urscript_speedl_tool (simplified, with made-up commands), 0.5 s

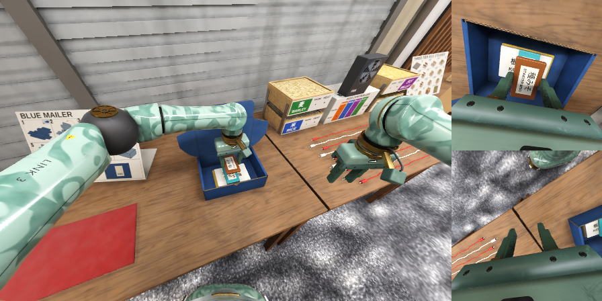R 333 369 246, 0 100 2, -100 0 -2, 44. L 20 455 375, 0 100 -1, -97 0 -26, 55. Base. Head 0 46. Camera 566, 0 72 69, 100 0 0

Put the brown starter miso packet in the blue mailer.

right: speedl(in_tool([0.000, 0.000, 0.000, 0.00, 0.00, 0.00]), a=5)
right: rq_move(152)
left: speedl(in_tool([-0.003, -0.001, 0.094, 0.00, 0.00, 0.00]), a=5)
left: rq_move(134)
set_base([0.000, 0.000, 0.000])
set_head([0.00, 0.00])
